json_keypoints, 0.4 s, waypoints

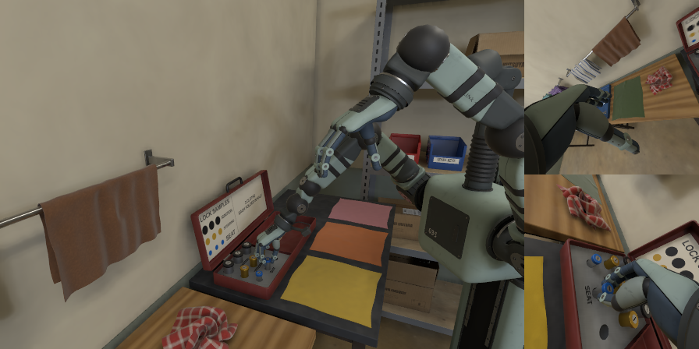R 595 -163 59, 4 4 -100, 99 11 5, 11, tips 13 26 104, 20 49 106, 5 49 105, -9 37 47. L 520 213 472, 0 0 -100, -100 0 0, 81, tips 13 10 103, 18 -89 104, 3 -89 105, -11 -90 102. Base. Camera 734 672 616, -14 -94 -30, -99 16 -2
{"right": {"points": [589.4, -167.0, 178.7, 579.2, -164.4, 58.1, 609.9, -160.9, 59.6], "thumb": [13.4, 25.8, 104.5], "index": [19.9, 49.5, 106.3], "middle": [5.5, 49.4, 104.9], "ring": [-9.0, 36.6, 47.1]}, "left": {"points": [520.3, 213.3, 591.8, 469.8, 213.3, 471.9, 570.4, 213.3, 471.7], "thumb": [12.6, 10.3, 103.3], "index": [17.7, -89.0, 104.3], "middle": [3.4, -89.5, 105.3], "ring": [-10.5, -90.1, 102.1]}, "base": [0.0, 0.0, 0.000]}

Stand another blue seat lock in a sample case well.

{"right": {"points": [589.5, -166.9, 169.4, 584.8, -163.7, 49.1, 604.6, -161.4, 50.1], "thumb": [13.4, 37.8, 100.5], "index": [18.4, 38.8, 102.2], "middle": [5.0, 46.1, 103.4], "ring": [-9.0, 36.7, 47.1]}, "left": {"points": [520.1, 213.4, 591.7, 469.8, 213.4, 471.8, 570.4, 213.4, 471.7]}, "base": [-0.3, 0.0, 0.000]}
